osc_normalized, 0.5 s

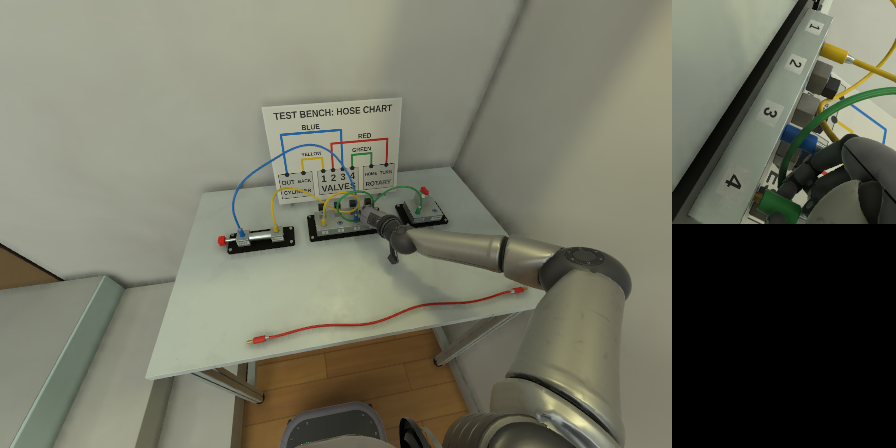R 624 -205 52, 79 -36 -49, 47 88 11, 2, tips 13 28 90, 15 47 92, 5 37 53, -8 36 47. Base. Camera 125 -13 582, 66 -10 -74, -15 -99 0

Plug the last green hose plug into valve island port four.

[0.001, 0.014, 0.030, -0.032, 0.013, 0.002, 1.00, 0.000, 0.000, 0.000, 0.000, 0.000, 0.000, 0.000, 0.000, 0.000, 0.000, 0.000, 0.000, 0.000, 0.000, 0.000]
